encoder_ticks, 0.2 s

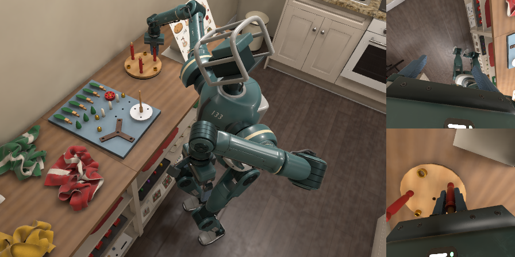R joints 41 122 -92 78 -50 56 58, 74 -725 86, 0 0 -100, -90 44 0, 19. L joints -5 133 38 98 -41 106 -147, 333 303 449, 0 0 -100, 0 -100 0, 110. Torso joints 426. Base. Camera 581 668 1232, -32 -54 -78, -90 43 8
2513,3442,999,2937,1482,2681,2710,19,1987,3566,2480,3162,1585,3252,372,110,426,0,0,2048

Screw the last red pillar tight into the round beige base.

2556,3447,991,2942,1444,2693,2483,29,1987,3566,2480,3163,1585,3252,372,110,426,0,0,2048
